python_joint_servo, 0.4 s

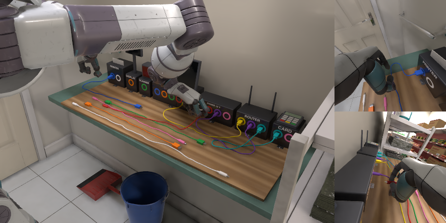R joints 97 19 -129 81 -109 100 -2, 705 -245 59, 21 -31 -93, -27 -93 25, 0, tips 20 53 132, 30 75 135, 9 56 78. L joints 102 47 -124 108 -124 93 -8, 629 354 110, 28 6 -96, 12 -99 -2, 13, tips 24 -35 133, 26 -82 135, 9 -54 93. Torso joints 558. Base. Camera -224 -839 730, 66 55 -51, 64 -77 0
right.servo_j([1.695, 0.337, -2.255, 1.414, -1.904, 1.738, -0.040])
right.gripper.move(0.000)
right.move_thumb(0.020, 0.053, 0.132)
right.move_index(0.030, 0.075, 0.135)
right.move_middle(0.009, 0.056, 0.078)
left.servo_j([1.782, 0.824, -2.164, 1.889, -2.165, 1.619, -0.143])
left.gripper.move(0.013)
left.move_thumb(0.024, -0.035, 0.133)
left.move_index(0.026, -0.082, 0.135)
left.move_middle(0.009, -0.054, 0.093)
torso.move(0.558)
base.move(0.000, 0.000, 0.000)

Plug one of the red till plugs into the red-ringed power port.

right.servo_j([1.719, 0.378, -2.272, 1.554, -1.890, 1.761, 0.054])
right.move_thumb(0.028, 0.072, 0.120)
right.move_index(0.030, 0.058, 0.125)
left.servo_j([1.783, 0.824, -2.164, 1.890, -2.165, 1.620, -0.142])
left.move_thumb(0.024, -0.034, 0.133)
left.move_index(0.026, -0.082, 0.136)
